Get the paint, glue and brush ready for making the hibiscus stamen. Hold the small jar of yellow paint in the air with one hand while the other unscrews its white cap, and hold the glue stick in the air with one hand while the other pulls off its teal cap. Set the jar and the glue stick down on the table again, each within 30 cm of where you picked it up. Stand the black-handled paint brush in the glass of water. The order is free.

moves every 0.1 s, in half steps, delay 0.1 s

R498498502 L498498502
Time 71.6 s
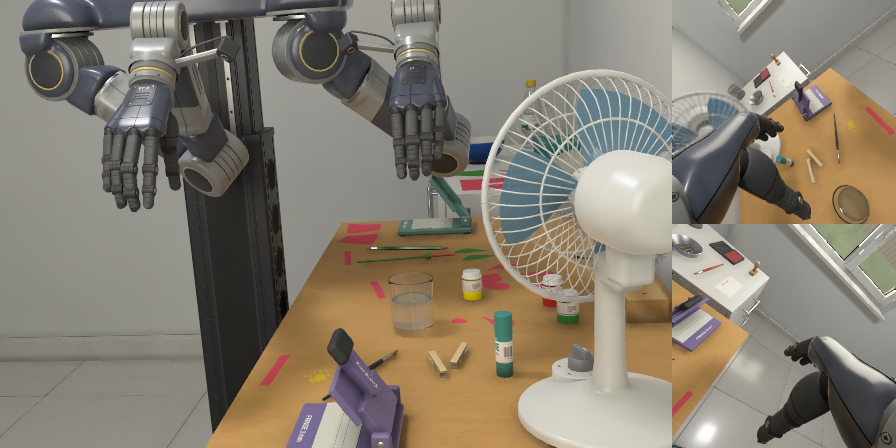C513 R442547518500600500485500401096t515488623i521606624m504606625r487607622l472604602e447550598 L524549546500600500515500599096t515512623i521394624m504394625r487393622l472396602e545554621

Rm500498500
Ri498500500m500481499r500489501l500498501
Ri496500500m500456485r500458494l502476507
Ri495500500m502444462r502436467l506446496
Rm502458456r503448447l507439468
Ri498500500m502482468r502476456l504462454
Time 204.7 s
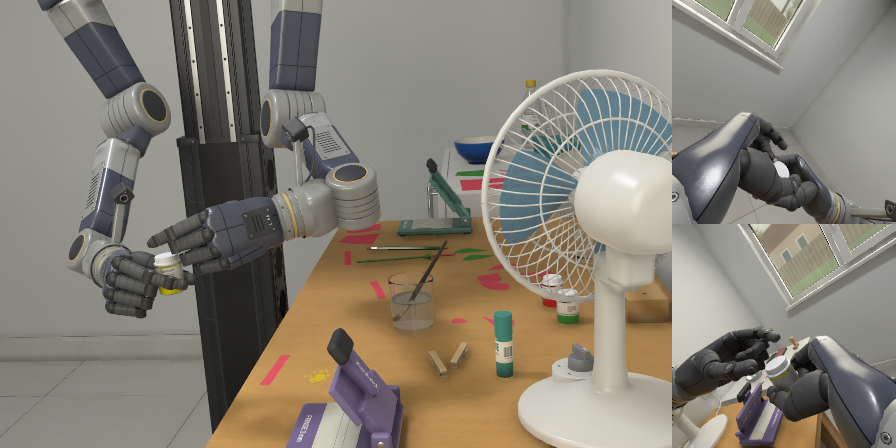C513 R448576504590522463469475408002t523533622i517553622m507546560r490543556l478542551e415530609 L445561506411527536540509591024t515480624i515427625m506457575r490460566l478461560e482534583

L491510503
hold
hold
hold
hold
hold
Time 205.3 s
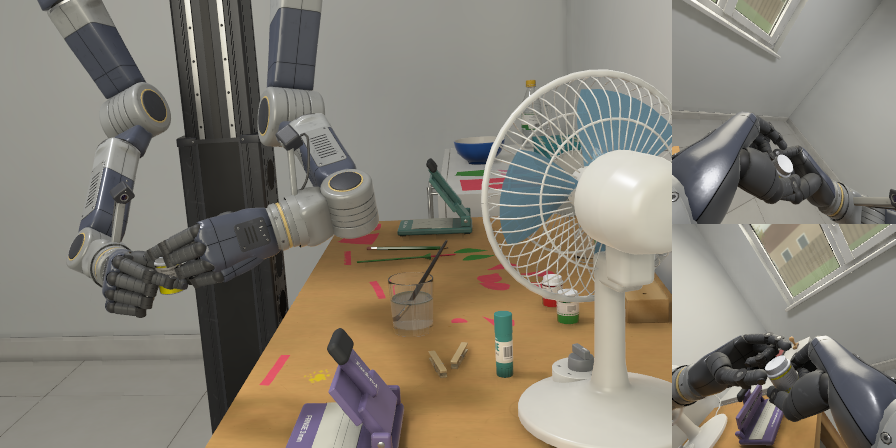C513 R448576504590522463469474408002t523533622i517553622m507546560r490543556l478542551e415530609 L444564507414529541545506589024t515481624i515426625m506457575r490460566l478461560e482533580

R499498504
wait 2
L497500504t500499500
L493506505504500499500t500496500i500503500m500500499
L489510506511500498500t501484497i501515497m500500497r500500498l501500498
L489512506t500495500i500505500m500500499r500501500l501500500
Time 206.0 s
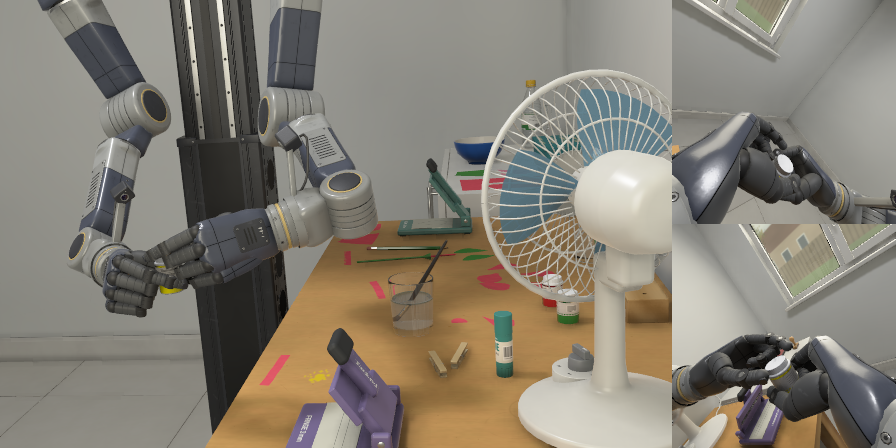C513 R448575505590522463469474408002t523533622i517553622m507546560r490543556l478542551e415530610 L444565507414529541545505589023t515479624i515427625m506457575r490460566l478461560e482533580

L491510507t499503501i499498501m500500501
Rt500533484i505476487 L495506505t499506501i499493501r500500501l500500501
Rt500532485 Lt499505501i499494501
Rt500533484 Lt500502500i499494501
Rt499536481i506472483 Lt500499500i499494501
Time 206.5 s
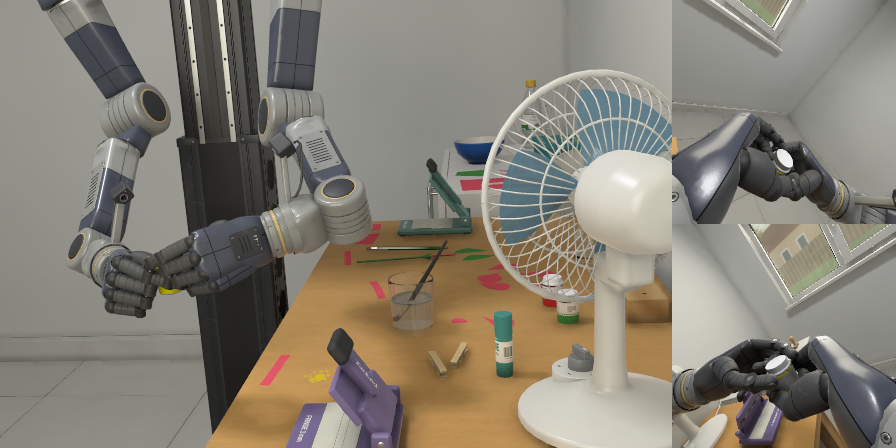C513 R448576505590522463469475408001t524533622i517552622m507546560r490543556l478542551e415530610 L442567508414528542545501590019t515478624i516432625m506457574r490460566l479461560e482533580

R502498502t500539478i507469480 Lt500494500i499501501
L498502502t500494500i499503500
L496502501t500494500i500504500
Rt498538479i507470481 L495502503t500495500i500499500
L495502505t501492498i501507498
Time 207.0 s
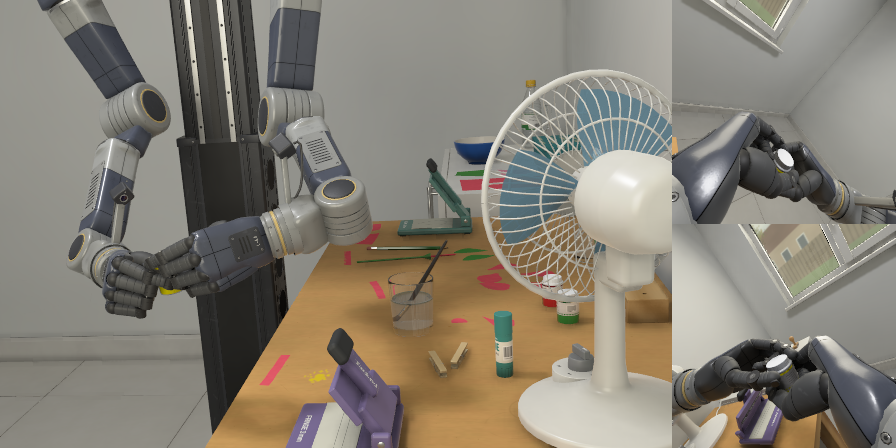C513 R448576505590521463469475408000t526534622i517552622m507546559r490543556l478542551e415530609 L442567507414528542544502590013t515474625i516434625m506457574r490460566l479461560e482533580

L495502505t502474491i503525491m500500497r500500498l500500498
L493502505t505460481i507539480r500500497
L493502505t505456476i508541476m500500497l501500497
L495502505t502458476m500500497r500500497
Li508536478m500500498r500500497l501499497
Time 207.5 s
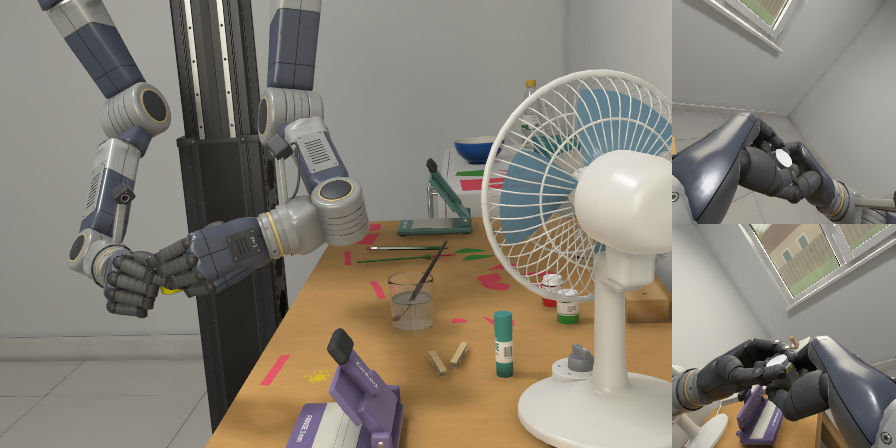C513 R448576505591521463469474408000t526534622i517552622m507546559r490543556l478542551e415530609 L441568508414528542544502590004t519468623i516442623m507456569r490460564l479461558e482534581

L495502505t501459478m500499498
Lt501460478m500500498r500500497l500500498
Ll500500498
hold
Lm500501499r500499497l500499498
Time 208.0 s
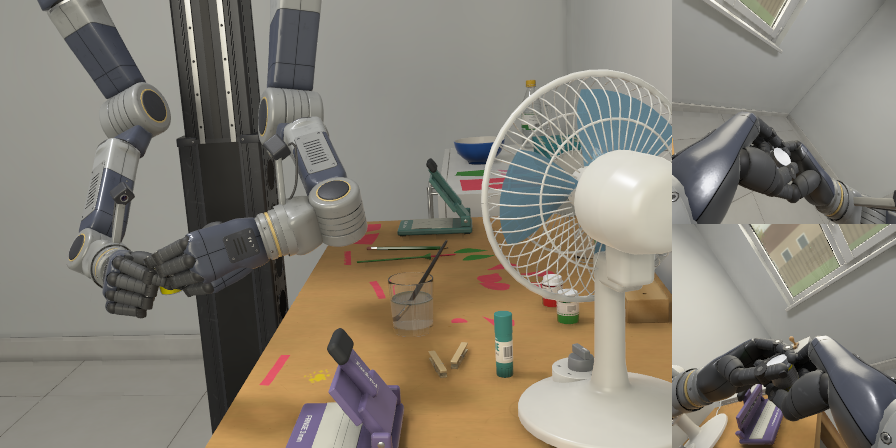C513 R448576505591522463469475408000t526534622i517552622m507546559r490543556l478542551e415530609 L440568508414528542545502589003t519466623i516443623m506453564r490460560l479460554e482534581

Rt497538479
hold
Lt500461478m500502499r500499498l500499498
hold
hold
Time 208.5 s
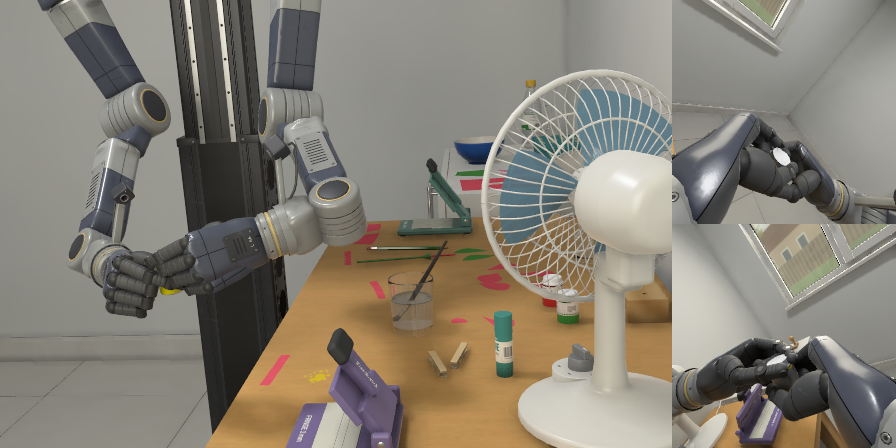C513 R448576505590522463469475408000t526534622i517552622m507546559r490543556l478542551e415530609 L440568508414529542545502589002t519465622i516443623m507453563r490458558l478459551e482534581

R500496502498506500500 L499502504495492503500r500499498
R498494502498512500500e508496512 L499504504491484507500
R500494502500518500500 L499506504493476505500
R500494502500520498500 L501506504498470502500
R499494504500514498500 L501506504500478500500
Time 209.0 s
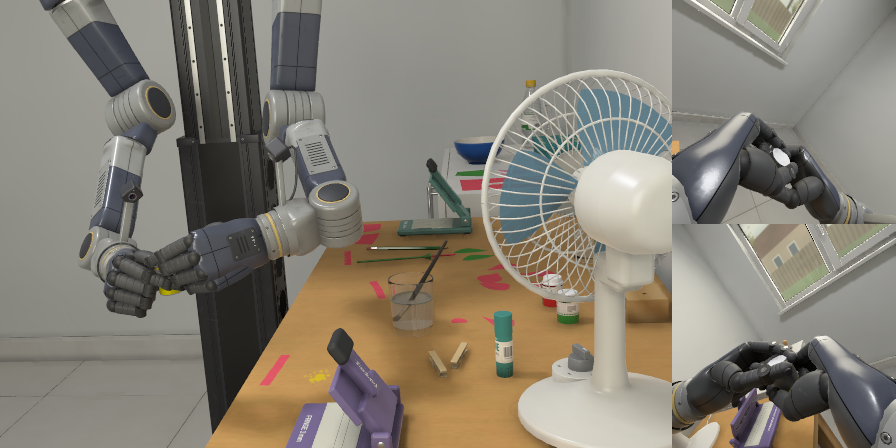C513 R448576504587522455461475412000t525534622i517552622m507546560r490543556l478542551e416529612 L440568508409528530533508594002t519466623i517445622m506453562r490457556l478458551e483535587

L502506502t500461478i507532480
L500506500
Rt498539479
R498496500500508500500 L500506502500492502500
R498494502500530500500e541480511 L502506502500468502500
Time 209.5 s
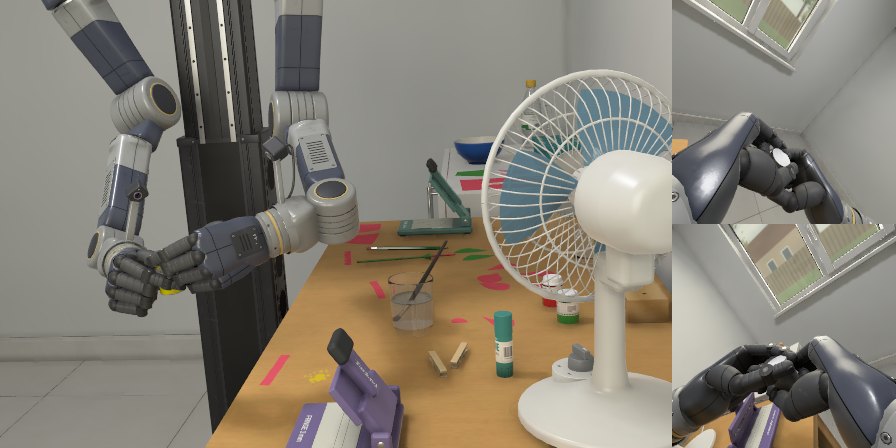C513 R448576504585521452457475413000t524534622i517552622m507546560r490543556l478542551e419528612 L440568507407528524528508596002t519466623i517446622m506453563r490457556l478458550e484535592

R497494504502552500500 L502504502498444502500
R501496506502560498500 L506502503495432503500
R503498507504546499500i507468479 L507506505499448504500t500459478i506529481
R500500500504524501500 L504508503504474503500i505525483
R496498497
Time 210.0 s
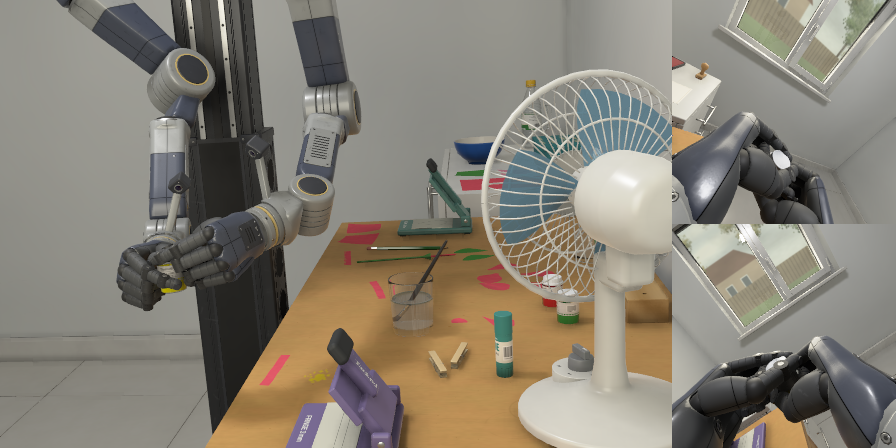C513 R447575504562522425429477434002t521533622i517552622m507547561r490543556l478542551e434518612 L440568507405527486489511599002t517469623i518450621m506452563r490457556l478458551e498534611

hold
R498496502
R499496504500520500500 L502502502500478500500
R501496504500542498500 L504500503499458496500
R502496502500542498500 L504502503501460496500
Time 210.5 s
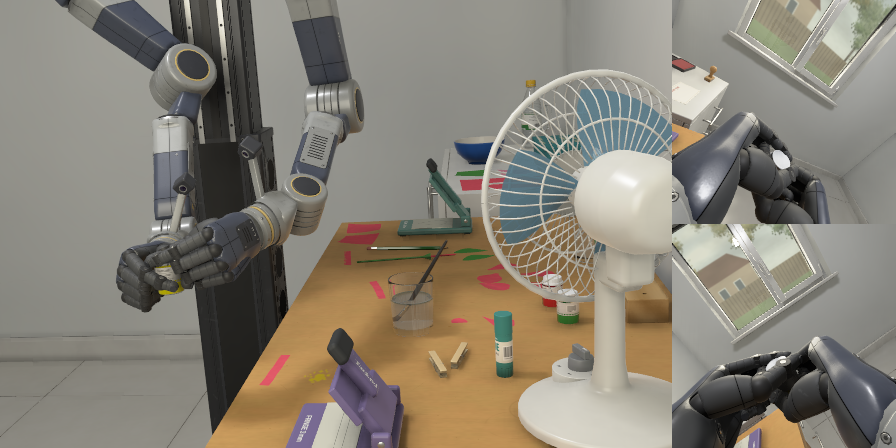C513 R446576503556522420423477440002t522533622i518552622m507547561r490543556l478542551e437517610 L440568506406528478480511597003t517469623i518450621m506452563r490457556l478458551e499534613

R500498502502524500500 L502506500
R500496502t503541477i506471481 L498506498502492500500t502458477i505524484
hold
hold
R501498504t503534483i505477487
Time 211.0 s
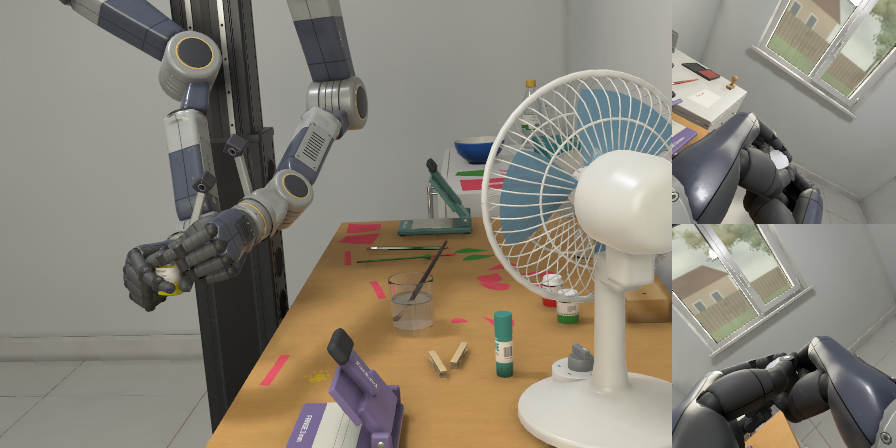C513 R445576502544523413415478452001t521532622i518551622m507546560r490543556l478542551e441512604 L440568506410529466468511594000t516467622i518450621m506453562r490457556l478458550e500533617

R502502500t502529488i503483492
R500504500t502525491i502487495
R498502500500500500500t501522492i502489496
R498500502499500496500t502520493i502490496
R498500502495500491500t501519494i501491497 Lt503459477i505524485
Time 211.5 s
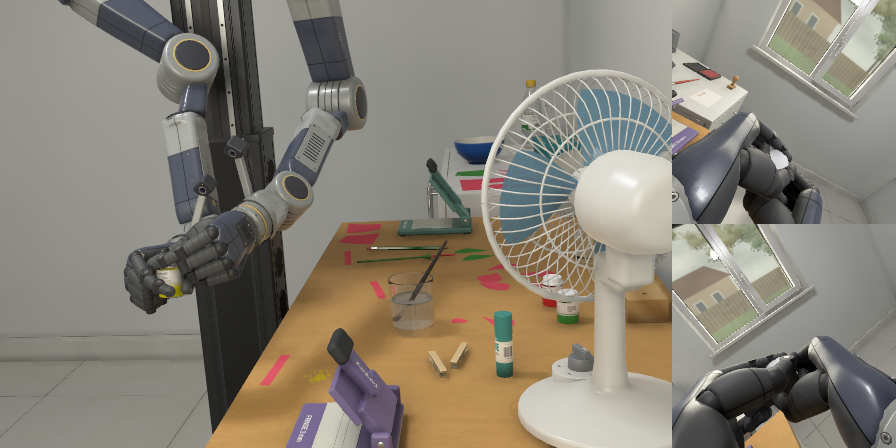C513 R446577502544522413415478452003t521532622i517553623m507546560r490543556l478542551e440513603 L440568505411529466468511594001t516467622i518450621m506453562r490457556l478458550e500533617

R500500502494500489500t502517495i501492497
R498500502492498487500i501493497
R498500502492498485500t503516495i501493497
R498498502492498487500
R498498502493498491500t504516495i501494498
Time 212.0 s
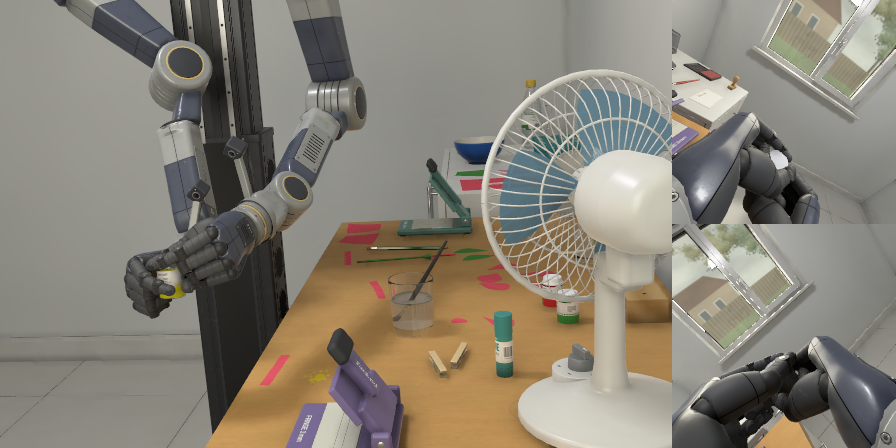C513 R446576502547511412414485452004t520531623i517554623m507546560r490543556l478542551e437515601 L440568505411529465467511594001t515467622i518450621m506453562r490457556l478458550e500533617

Ri501494498
Rt504516495
R498498502500500498500
Rt504515495
Lt504459478i504522486m500501501
Rt506528488i503482492m499499503r500500501l501500501 Lt501479492i502511494
Rt507541477i507469481 Lt500501500i500501500m500500501
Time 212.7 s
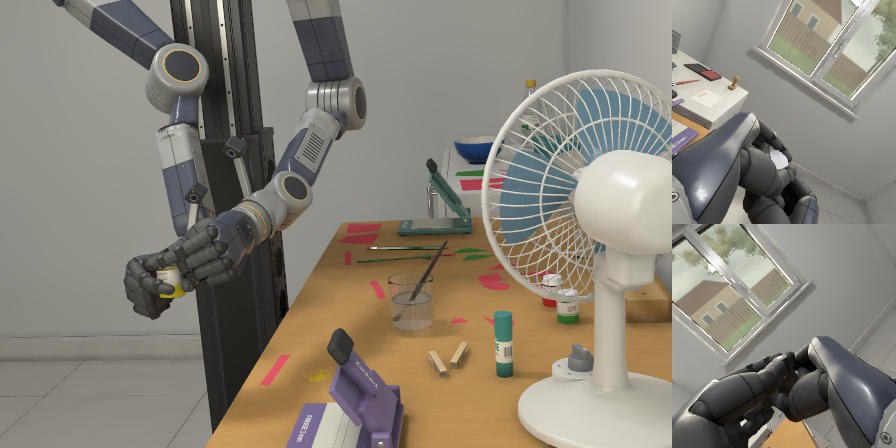C513 R446576502548508413414486451004t520531623i517554623m507546560r490543556l478542551e435516600 L440568505411529465467511594001t516467622i518450621m506453562r490457556l478458550e500533617

Rt507542476i507469480 Lt500502500i500499500
Rt507543475i507468479r499500499 Lt500502500i499498500
Rt506542476i507470481l500500499 Lt500502500i499497500
R498498502i507470482 Lt500507500i499488501m500500502r500502502l500501502
Lt500514501i498477503m500503505r500502504l500501503
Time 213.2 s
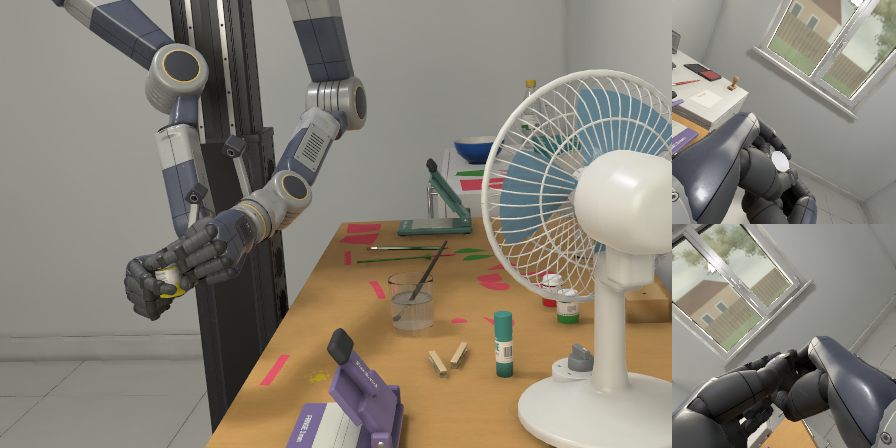C513 R446576502548508412414486452000t524534622i517552622m506546560r490543556l478542551e435516600 L440568505411529465467511594011t515474623i517443623m506453563r490458556l478458551e500533617

Lt500514501i498474502m500503508r500500508l501502506
Rt501539477i507469480 Li499484502m500501506r500501509l501501504
Lt500501500i500497500m500500506r500501507
Rt498537479m501500502 Lm500501504r500500507l500500502
Lt500497500i500503500r500500508
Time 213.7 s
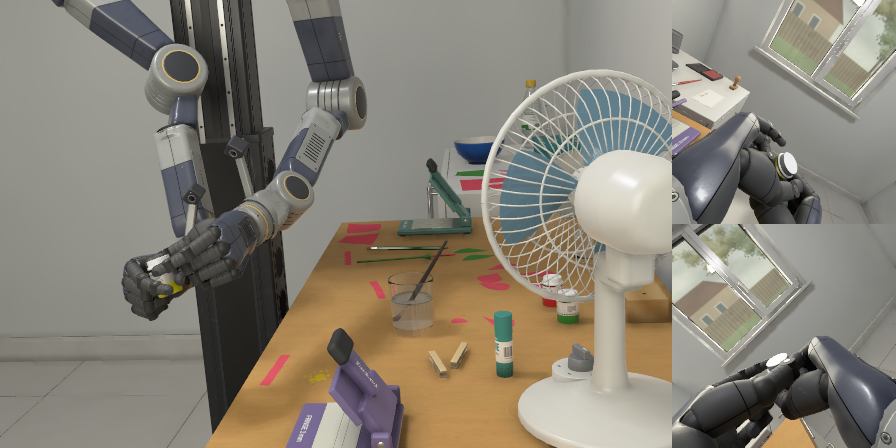C513 R445576502548508412414486452000t529537621i517552622m506546560r490543556l478542551e435516600 L441569505411529465467510594033t515486624i515421625m506456572r490460564l479460556e500533617

hold
Lm500500501r499500506l500500502
Rt497537479
hold
L493500503l501501501
L495498503
Rt496537479i507468480 Lr500500502
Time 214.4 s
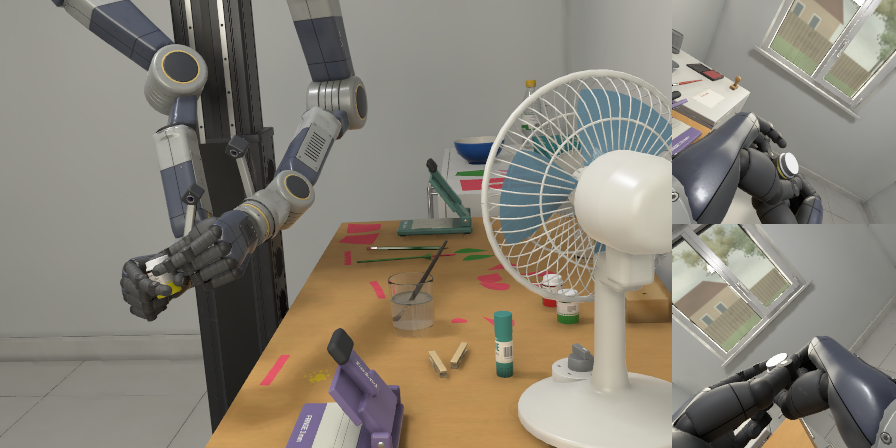C513 R445576501548508412414486452000t529536621i517552622m507546560r490543556l478542551e435517600 L442569505411530465467510594029t515484624i515423625m506457574r490460569l478461559e500532617

L498498502
L500498502
L499498504r501500501
L501494506r501500500
L503490507
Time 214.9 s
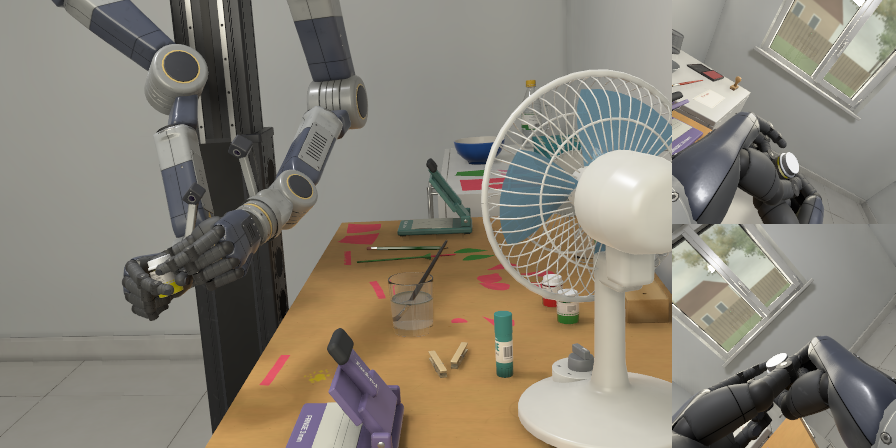C513 R445576502548508413414486451000t528536621i517552622m507546560r490543556l478542551e435516600 L442569506411529465467510594029t515484624i515423625m506457574r490460570l479461560e500532618

Rt494534482i506470482 L503484507500500500500r500500499
Rt493528488i505476488r500501499 L505480507r500500498
Rt492526489i504478489 L507472509
L504464511r500500498
Ri505477488 L504458513
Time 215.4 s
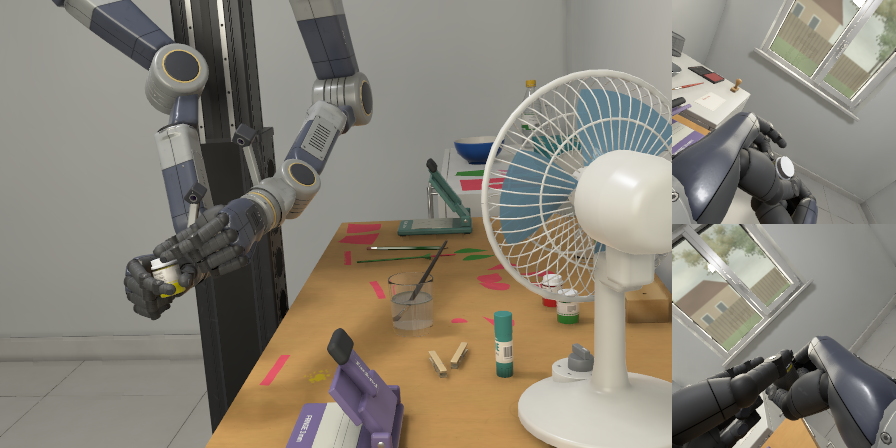C513 R446576502548508413414486451000t526534622i517553623m507546560r490543555l478542551e435516600 L444564507411529465467510594029t515484624i515423625m506457574r491460568l479461560e503531620

Rt496529487 L502452512
L500462510r500499499
L499482506
hold
hold
